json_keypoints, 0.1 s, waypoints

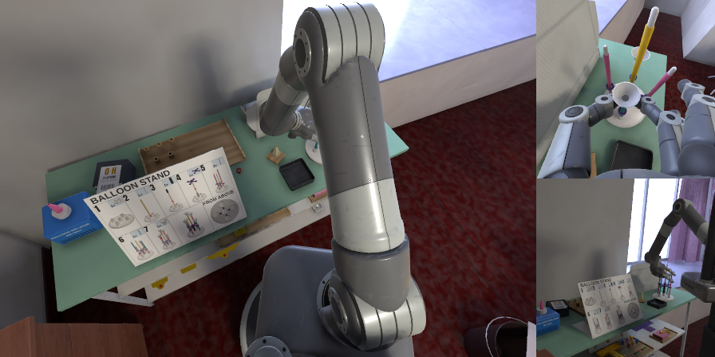R 666 53 199, 54 -57 -62, -69 -72 6, 10, tips 0 -19 175, 30 94 176, 0 14 177, -30 94 177. Camera 5 165 937, 48 6 -87, 12 -99 0
{"arm": {"points": [601.8, 120.9, 273.6, 676.8, 63.5, 198.0, 655.7, 41.6, 199.8], "thumb": [0.0, -19.2, 174.7], "index": [30.3, 93.9, 176.4], "middle": [0.0, 14.5, 177.4], "ring": [-30.3, 94.1, 176.5]}}

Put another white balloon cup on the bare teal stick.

{"arm": {"points": [598.8, 121.8, 261.6, 671.3, 59.6, 188.3, 657.3, 45.1, 189.6], "thumb": [0.0, -8.8, 170.5], "index": [30.3, 94.0, 176.3], "middle": [0.0, -2.1, 170.1], "ring": [-30.3, 94.0, 176.6]}}
